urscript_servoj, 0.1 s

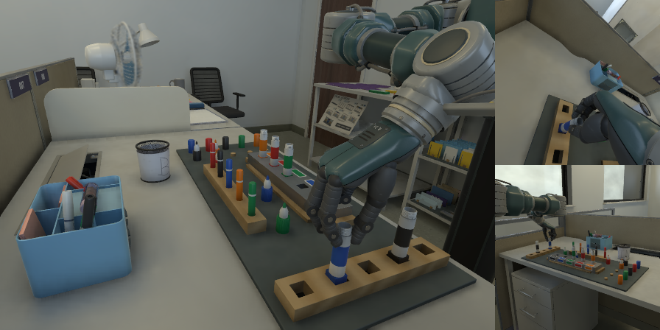R joints 84 -4 -96 71 -131 85 -83, 602 164 97, 0 1 -100, 96 -29 0, 10, tips 17 37 126, 22 62 124, 3 61 123, -10 40 66, -22 39 59. Torso joints 623. Base. Camera 840 393 304, -38 -85 -36, -92 40 3
servoj([1.4685, -0.0671, -1.6805, 1.2422, -2.2862, 1.4906, -1.4508])
rq_move(228)
set_thumb([0.017, 0.037, 0.126])
set_index([0.022, 0.062, 0.124])
set_middle([0.003, 0.061, 0.123])
set_ring([-0.010, 0.040, 0.066])
set_little([-0.022, 0.039, 0.059])
set_torso([0.623])
set_base([0.000, 0.000, 0.0000])

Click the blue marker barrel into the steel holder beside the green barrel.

servoj([1.4839, -0.0655, -1.6720, 1.2507, -2.2751, 1.5034, -1.4549])
rq_move(255)
set_thumb([0.017, 0.054, 0.120])
set_index([0.021, 0.054, 0.122])
set_middle([0.004, 0.053, 0.119])
set_little([-0.021, 0.039, 0.060])
